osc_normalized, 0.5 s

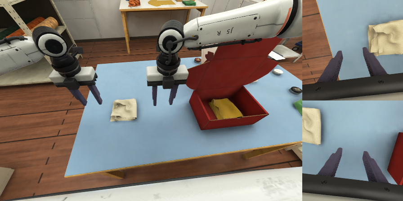R 428 -86 112, 0 0 -100, -2 -100 0, 58. L 472 226 97, 1 0 -100, 0 -100 0, 57. Base. Head -6 52. Camera 145 -8 487, 62 -6 -78, -10 -100 0

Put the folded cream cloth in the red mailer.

[0.202, 0.357, -0.168, -0.007, -0.004, 0.024, 0.10, -0.024, 0.148, 0.078, -0.001, 0.009, -0.001, 0.18, 0.000, 0.000, 0.000, 0.000, 0.000]
